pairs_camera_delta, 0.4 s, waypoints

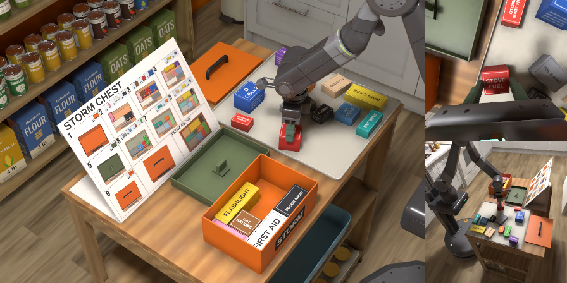R 215 -34 1642, 4 69 72, 21 -71 67, 58. Camera 1215, -4 -70 -71

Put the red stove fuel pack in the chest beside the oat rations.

position x=-7 y=-49 z=-63 rotation rx=-0.1 ry=+0.9 rz=+0.7 grip=-7
